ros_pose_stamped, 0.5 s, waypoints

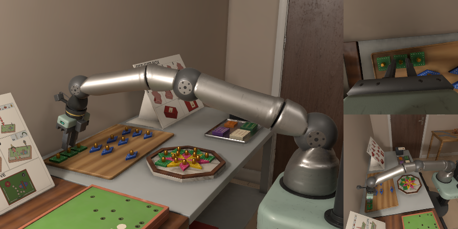R 819 151 44, 31 0 -95, 0 -100 0, 26. Camera -93 1085 526, 46 -84 -28, -88 -48 1
pose: {position: {x: 0.8187, y: 0.1513, z: 0.0438}, orientation: {x: 0.988, y: 0.002, z: 0.157, w: 0.002}}
gripper: {position: 0.0260}

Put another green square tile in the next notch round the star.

pose: {position: {x: 0.8188, y: 0.1513, z: 0.0298}, orientation: {x: 0.987, y: 0.002, z: 0.158, w: 0.002}}
